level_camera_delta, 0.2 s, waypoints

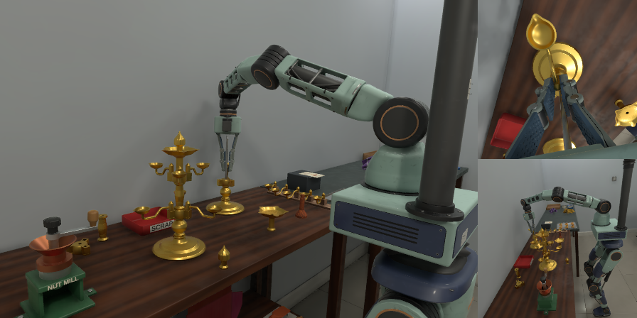R -36 253 1246, 1 100 -10, 100 -2 -7, 11. Base. Camera 413, 1 18 98, 100 -3 0

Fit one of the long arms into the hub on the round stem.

R500509499500500500489 B500500500
